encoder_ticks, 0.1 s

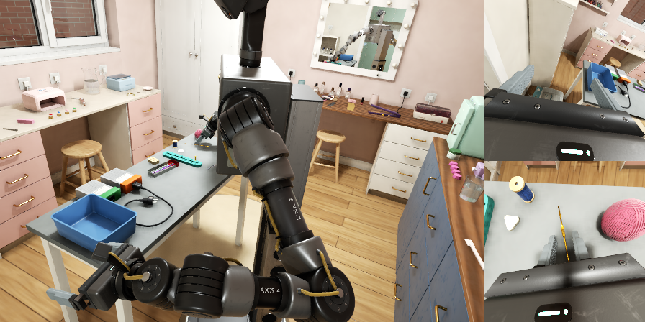R joints -1 73 -88 41 39 20 -63, 247 -815 25, 61 -10 -79, -17 -99 0, 30. L joints -35 41 50 126 -51 6 -117, 393 456 315, 85 -43 -31, -42 -90 9, 110. Torso joints 856. Base. Camera 139 906 811, -9 -88 -46, -99 6 8
2039,2877,1049,2515,2490,2275,1328,30,1647,2518,2612,3487,1471,2118,716,110,856,0,0,2048

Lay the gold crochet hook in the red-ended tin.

2041,2851,1057,2477,2483,2289,1329,30,1647,2518,2612,3486,1471,2118,716,110,856,0,0,2048
